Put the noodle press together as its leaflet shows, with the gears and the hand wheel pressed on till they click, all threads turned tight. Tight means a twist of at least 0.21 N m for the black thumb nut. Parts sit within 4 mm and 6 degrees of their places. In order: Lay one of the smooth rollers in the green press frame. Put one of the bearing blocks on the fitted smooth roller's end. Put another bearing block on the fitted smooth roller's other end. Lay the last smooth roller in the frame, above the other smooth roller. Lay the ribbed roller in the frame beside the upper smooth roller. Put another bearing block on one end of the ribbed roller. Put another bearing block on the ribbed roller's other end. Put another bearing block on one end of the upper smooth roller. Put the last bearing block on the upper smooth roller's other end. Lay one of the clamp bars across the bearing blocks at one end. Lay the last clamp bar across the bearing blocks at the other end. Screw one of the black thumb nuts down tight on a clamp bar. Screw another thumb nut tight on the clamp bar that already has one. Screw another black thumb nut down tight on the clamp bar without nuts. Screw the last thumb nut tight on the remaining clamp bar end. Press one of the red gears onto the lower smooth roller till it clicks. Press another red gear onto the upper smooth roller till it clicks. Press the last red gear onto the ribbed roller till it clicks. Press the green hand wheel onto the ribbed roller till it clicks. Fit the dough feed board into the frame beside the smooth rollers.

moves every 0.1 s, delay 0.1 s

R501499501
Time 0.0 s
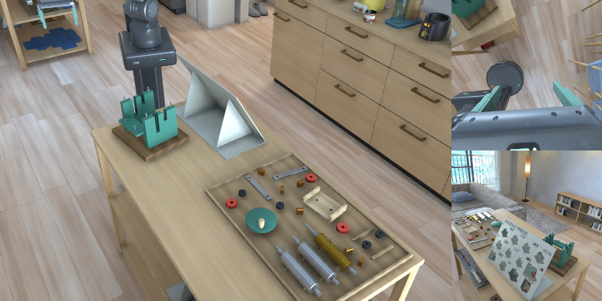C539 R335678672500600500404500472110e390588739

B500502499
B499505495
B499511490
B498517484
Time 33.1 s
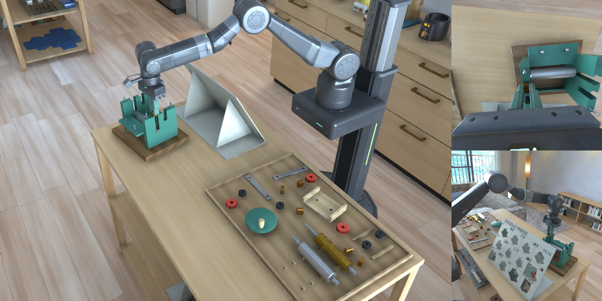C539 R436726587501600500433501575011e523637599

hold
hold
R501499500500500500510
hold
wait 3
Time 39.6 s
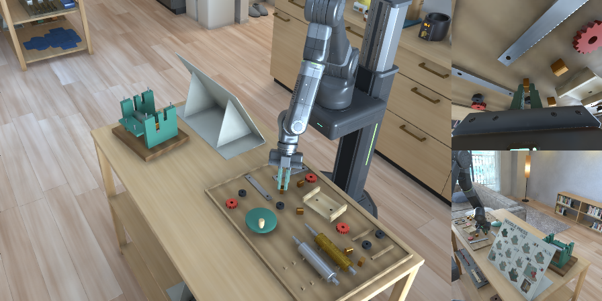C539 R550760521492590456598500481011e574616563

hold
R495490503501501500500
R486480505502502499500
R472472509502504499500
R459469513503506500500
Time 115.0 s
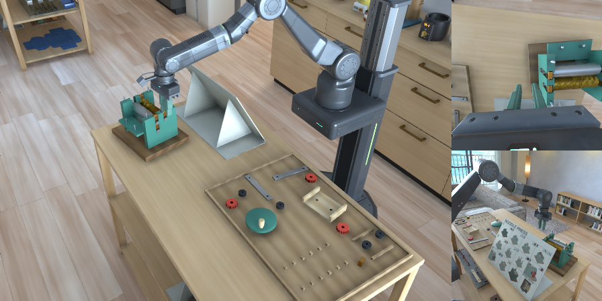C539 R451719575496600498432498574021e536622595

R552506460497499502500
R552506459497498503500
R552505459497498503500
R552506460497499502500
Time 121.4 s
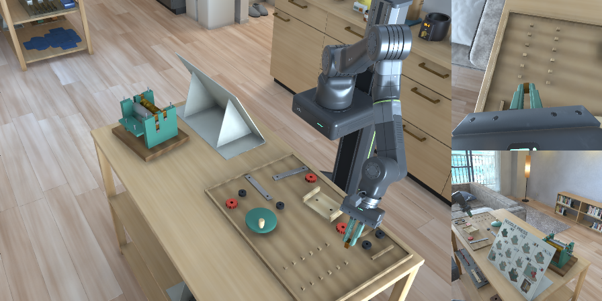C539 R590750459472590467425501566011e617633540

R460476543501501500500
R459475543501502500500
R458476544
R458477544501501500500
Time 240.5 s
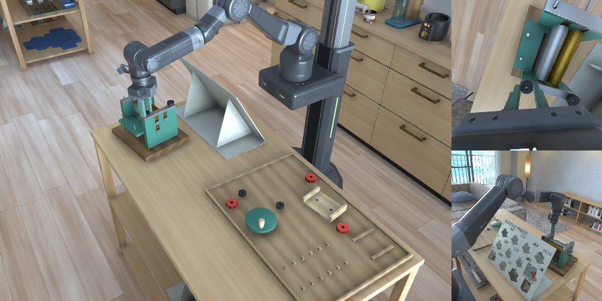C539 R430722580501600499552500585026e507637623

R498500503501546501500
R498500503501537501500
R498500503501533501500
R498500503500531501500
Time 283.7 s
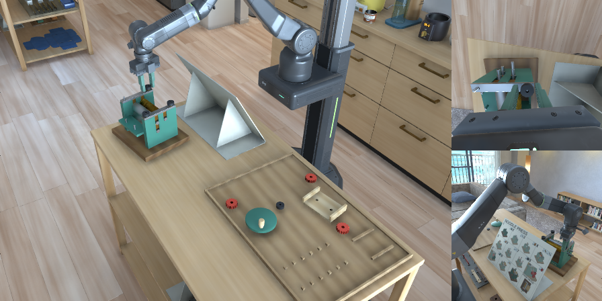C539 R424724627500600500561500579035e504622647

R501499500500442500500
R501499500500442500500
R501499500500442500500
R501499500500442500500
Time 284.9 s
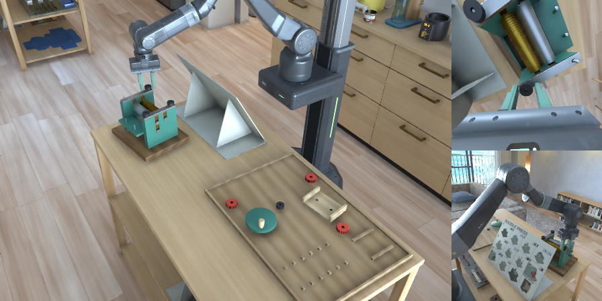C539 R424724627500600500404500472035e504622647

R501499500500442500500
R501499500501444500500
R501499500500453500500
R502499500500464500482
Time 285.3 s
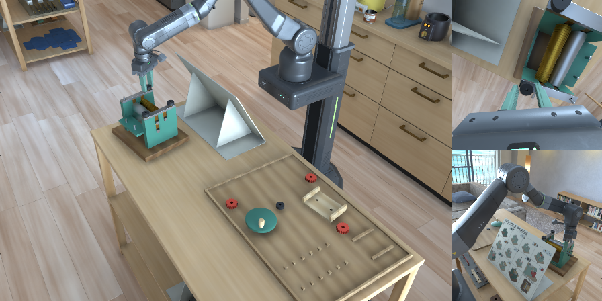C539 R424724627500600500468500405035e504622647

R501499501500480500500
R501499500
hold
hold
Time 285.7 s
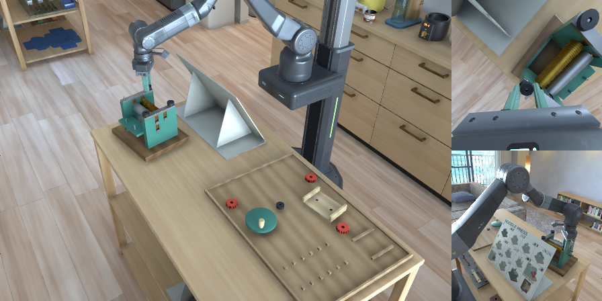C539 R424724627500600500492500400027e504622647

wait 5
R501500501
hold
hold
R502500501500524501500
R502500501500549501500
R502500501500558500500
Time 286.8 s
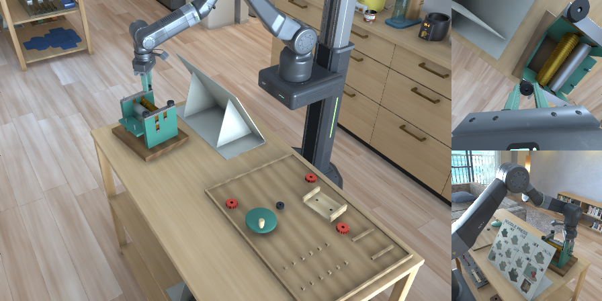C539 R424724627500600500468500405027e504622647

R501500501500559500500
R501500500499559500500
R501500500499558500500
R501500500500558500500
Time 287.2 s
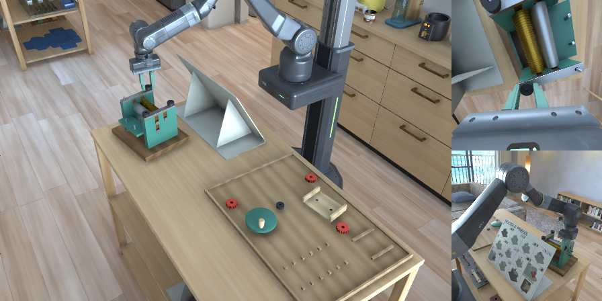C539 R424724627500600500406500465027e504622647

R500500500500559500500
R500500500500559500500
R500500500500558500500
R500500500500558500500
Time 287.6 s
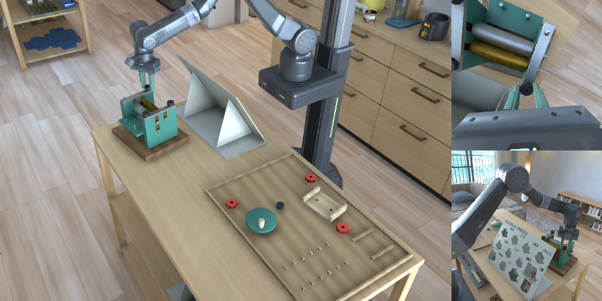C539 R425724627500600500413500550027e504622647

R499500500500559500500
R499500500500559501500
R499500501500558501500
R499500501500558501500
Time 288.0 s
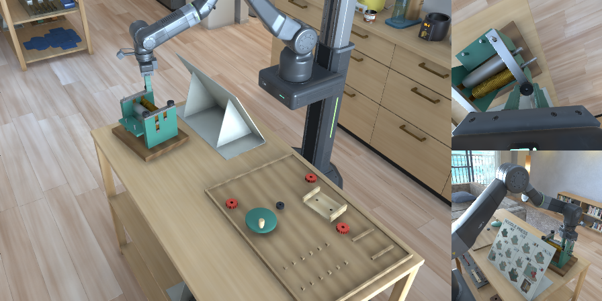C539 R425724627501600500484500599027e504622647

R499500501500559501500
R499500502500559501500
R499500502500558501500
R499500502500558501500
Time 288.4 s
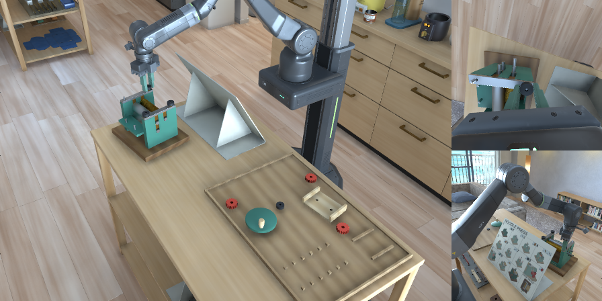C539 R425724627501600500566500575027e504622647

R499500502500559501500
R499500502501559500500
R500500503501558500500
R500500503500558500500
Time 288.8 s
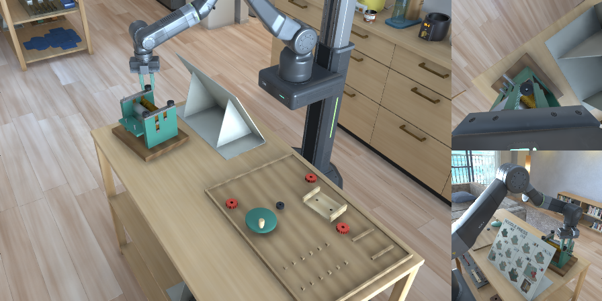C539 R425724627501600500600499497027e504622647

R500500503500557500500
R501500503501545500500
R501500503501531500510
R501500502501517500508
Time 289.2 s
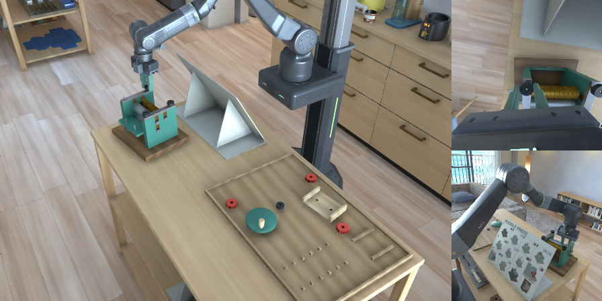C539 R424724627500600499572499430027e504622647

hold
hold
R501499500500495500500
R501499500500475500500
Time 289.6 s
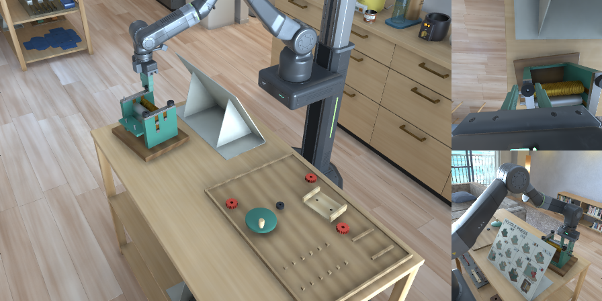C539 R424724627500600500565500424035e504622647

R501499501500453500500
R501499500500443500500
R501499500500441500500
R501499500500441500500
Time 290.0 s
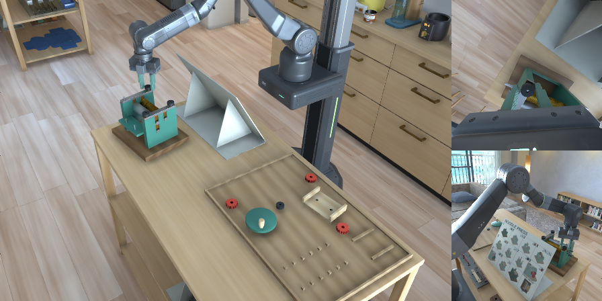C539 R424724627500600500599500483035e504622647

R501499501500441500500
R501499501500441500500
R501499500500441500500
R501500500500441500500
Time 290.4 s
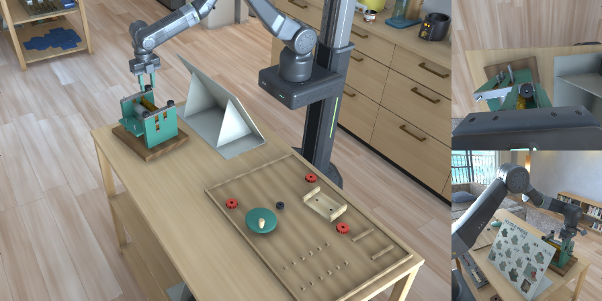C539 R424724627500600500575500566035e504622647

R501500500500441500500
R501499500500441500500
R501499500500441500500
R501499500500441500500
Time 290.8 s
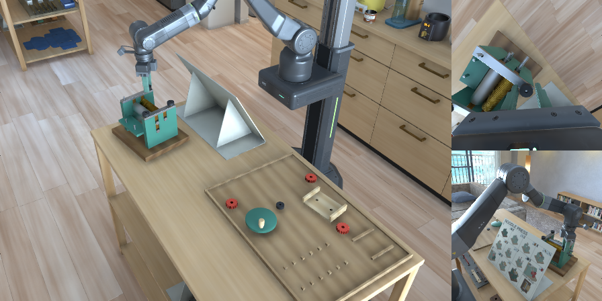C539 R424724627500600500495500600035e504622647

R501499500500441500500
R501499501500441500500
R501499501500441500500
R501499500500441500500
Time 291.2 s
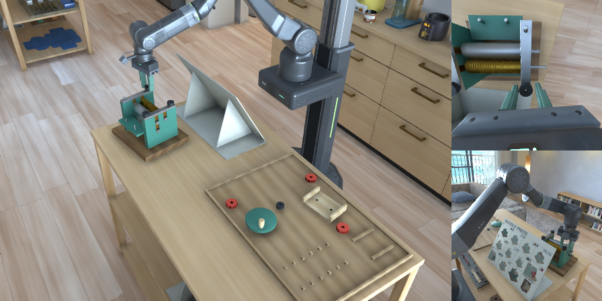C539 R424724627500600500419500559035e504622647

R501499500500441501500
R501499500500441501500
R501499500500443500500
R501499500500452500500
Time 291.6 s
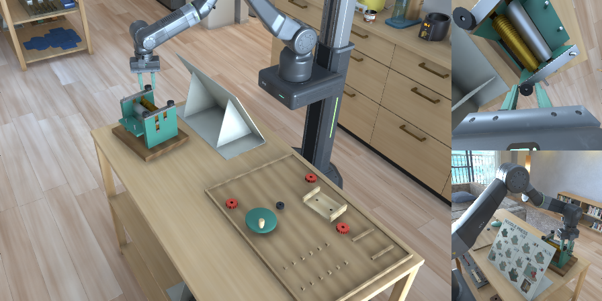C539 R424724627500600500403500474035e504622647

R501500500500464500482
R501499500500480500500
hold
hold
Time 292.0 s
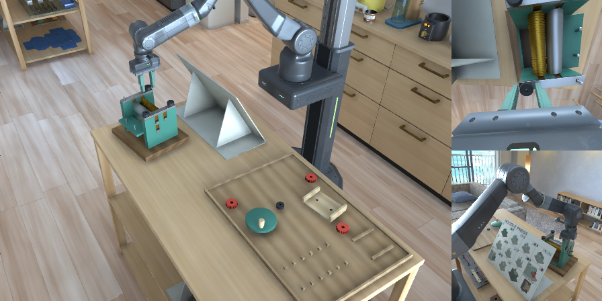C539 R424724627500600500424500435035e504622647

hold
R501499500500500501500
hold
hold
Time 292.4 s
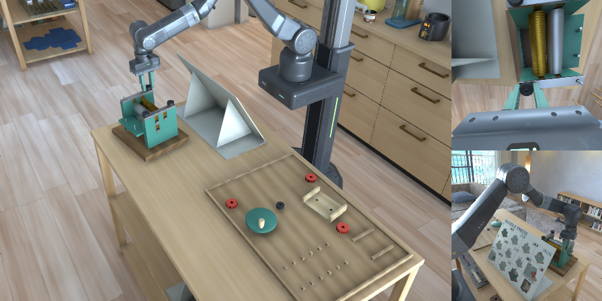C539 R424724627500600500424500435027e504622647

R501499500500524500500
R501499500500549500500
R501499500500557500500
R501499500500557500500
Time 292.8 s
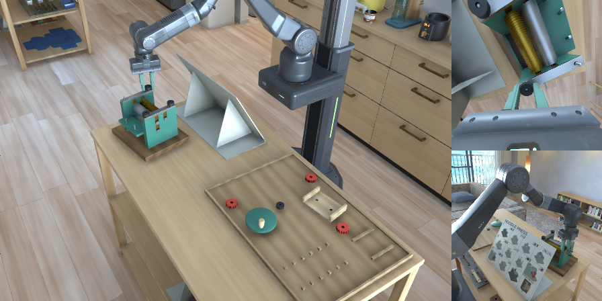C539 R424724627500600500403500476027e504622647

R500499500500558500500
R500499500500558500500
R500499500500558500500
R499500500500558500500
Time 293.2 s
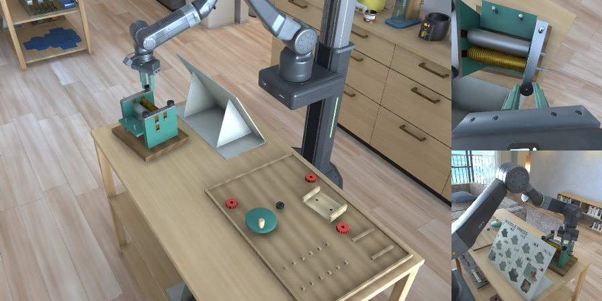C539 R425724627500600500419500559027e504622647

R499500500500557500500
R499500500500557501500
R499500501500558501500
R499500501500558501500
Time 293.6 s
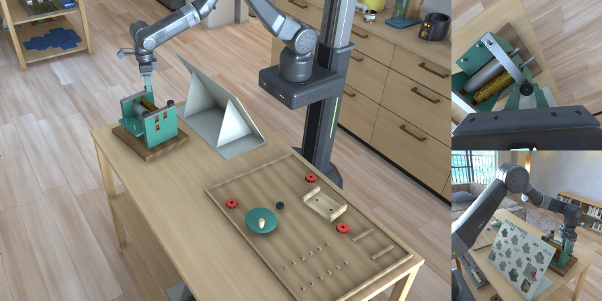C539 R425724627501600500493500600027e504622647

R499500501500558501500
R499500502500558501500
R499500502500558500500
R499500502500556500500
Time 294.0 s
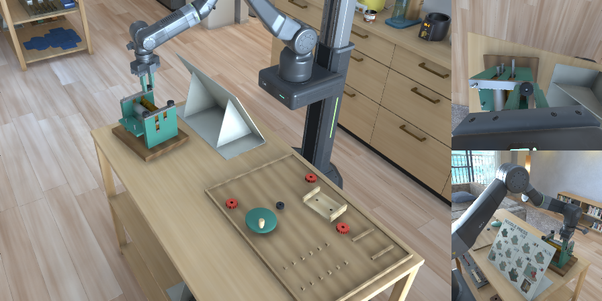C539 R425724627501600500572500569027e504622647

R499500502501547500500
R500500503501538500500
R500500502500533501500
R500500500500531501500
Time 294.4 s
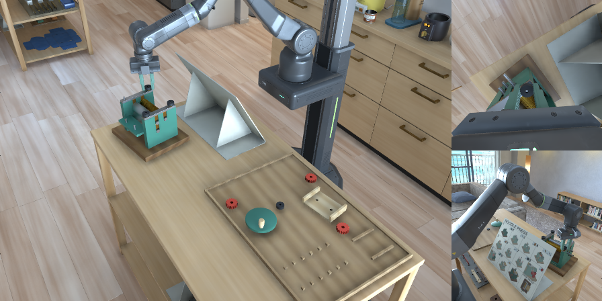C539 R424724627501600500599499510025e504622647

R500500500500525500500
R500500500500518500500
R500500500500511501500
hold
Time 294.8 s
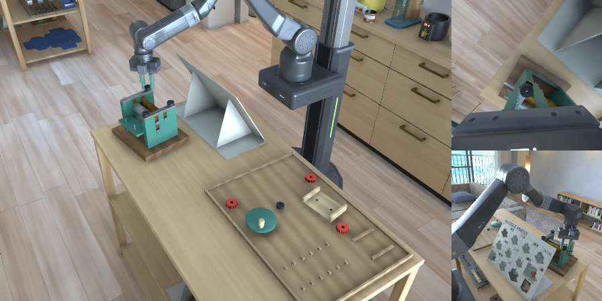C539 R425724628501600500598499478025e504622647

hold
R500499500500512500500
R500499500500522500500
R500499500500523500500
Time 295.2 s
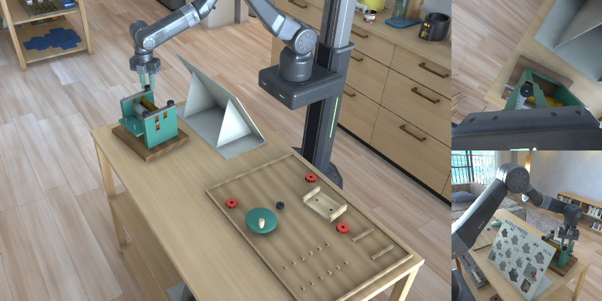C539 R425724627501600500596499471025e504622647

R499499500500519501500
R499499500500511501500
hold
hold
